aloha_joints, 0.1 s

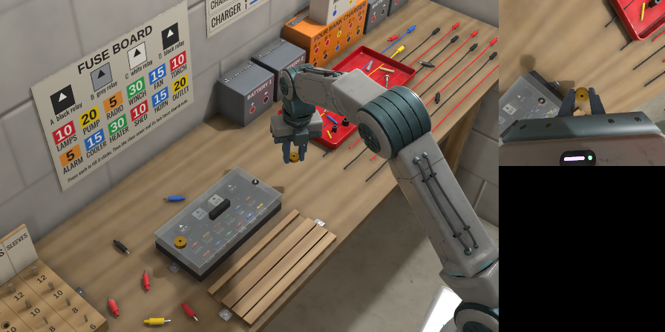R joints 9 41 -23 84 17 59 -172, 591 -237 97, 0 0 -100, -70 -72 0, 26. Torso joints 496. Base. Camera 123 705 1150, 37 -59 -72, -84 -54 1
[0.154, 0.712, -0.407, 1.470, 0.303, 1.023, -3.000, 0.23, 0.496, 0.000, 0.000, 0.000]

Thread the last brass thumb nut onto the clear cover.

[0.326, 0.692, -0.012, 1.441, 0.014, 1.006, -3.021, 0.00, 0.496, 0.000, 0.000, 0.000]
